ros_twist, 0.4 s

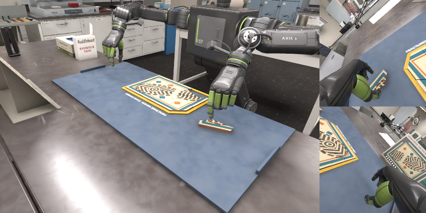R 483 -214 83, 1 0 -100, 88 48 1, 30, tips 15 15 125, 15 78 125, 6 44 74, -10 40 66, -22 39 60. L 448 338 68, 2 1 -100, -98 -21 -3, 34, tips 15 -13 124, 15 -80 125, 6 -44 74, -10 -40 66, -21 -39 59. Base. Camera 951 663 399, -56 -66 -49, -77 63 2

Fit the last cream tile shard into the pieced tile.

right_twist: {linear: {x: 0.000, y: 0.000, z: 0.000}, angular: {x: 0.00, y: 0.00, z: 0.00}}
right_gripper: {position: 0.030}
right_thumb: {thumb_x: 0.000, thumb_y: 0.000, thumb_z: 0.000}
right_index: {index_x: 0.000, index_y: 0.000, index_z: 0.000}
right_middle: {middle_x: 0.000, middle_y: 0.000, middle_z: 0.000}
right_ring: {ring_x: 0.000, ring_y: 0.000, ring_z: 0.000}
right_little: {little_x: 0.000, little_y: 0.000, little_z: 0.000}
left_twist: {linear: {x: 0.006, y: 0.020, z: -0.039}, angular: {x: -0.01, y: -0.02, z: 0.30}}
left_gripper: {position: 0.034}
left_thumb: {thumb_x: 0.000, thumb_y: 0.000, thumb_z: 0.000}
left_index: {index_x: 0.000, index_y: 0.000, index_z: 0.000}
left_middle: {middle_x: 0.000, middle_y: 0.000, middle_z: 0.000}
left_ring: {ring_x: 0.000, ring_y: 0.000, ring_z: 0.000}
left_little: {little_x: 0.000, little_y: 0.000, little_z: 0.000}
cmd_vel: {linear: {x: 0.000, y: 0.000}, angular: {z: 0.000}}
